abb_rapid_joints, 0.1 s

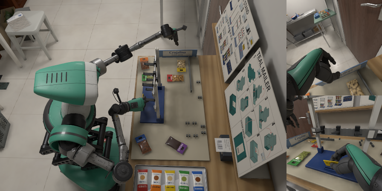R joints 90 27 -83 136 15 -79 118, 437 130 869, 21 68 -71, 96 -3 26, 0, tips 15 41 124, 23 54 125, 6 54 125, -10 43 56, -22 42 51. L joints 90 49 -31 73 17 -109 83, 652 525 957, 30 1 -95, 0 -100 -1, 15, tips 15 -25 124, 15 -68 125, 6 -43 75, -10 -41 66, -21 -39 60. Torso joints 102. Base. Camera 570 -688 2079, -9 57 -82, 100 5 -7
T_ROB_R: MoveAbsJ [90.3,27.0,-82.5,136.3,14.7,-78.6,118.4], vmax, fine, tool0;
T_ROB_R: g_MoveTo 0.0;
T_ROB_R: Set_thumb [15.0,40.7,123.8];
T_ROB_R: Set_index [23.3,53.9,125.0];
T_ROB_R: Set_middle [6.2,53.5,125.0];
T_ROB_R: Set_ring [-10.4,43.0,55.6];
T_ROB_R: Set_little [-21.9,41.5,50.7];
T_ROB_L: MoveAbsJ [90.2,48.5,-30.8,73.2,17.4,-108.9,82.7], vmax, fine, tool0;
T_ROB_L: g_MoveTo 15.2;
T_ROB_L: Set_thumb [15.1,-25.3,124.3];
T_ROB_L: Set_index [15.1,-67.6,125.5];
T_ROB_L: Set_middle [6.0,-43.5,74.5];
T_ROB_L: Set_ring [-10.0,-40.5,66.1];
T_ROB_L: Set_little [-21.0,-39.0,59.9];
Set_torso [102.2];
Set_base [0.0,0.0,0.0];

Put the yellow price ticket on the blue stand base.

T_ROB_R: MoveAbsJ [90.2,27.0,-82.6,136.2,14.7,-78.7,118.3], vmax, fine, tool0;
T_ROB_R: g_MoveTo 0.3;
T_ROB_R: Set_thumb [16.2,55.7,117.8];
T_ROB_R: Set_index [21.7,46.2,122.1];
T_ROB_R: Set_middle [5.6,46.1,121.5];
T_ROB_R: Set_ring [-10.6,43.4,55.4];
T_ROB_R: Set_little [-21.4,41.5,50.7];
T_ROB_L: g_MoveTo 15.4;
T_ROB_L: Set_thumb [15.0,-24.5,124.3];
T_ROB_L: Set_index [14.9,-68.0,125.5];
T_ROB_L: Set_middle [6.0,-43.3,74.2];
T_ROB_L: Set_little [-21.6,-39.1,60.1];
Set_base [-0.1,0.0,0.0];
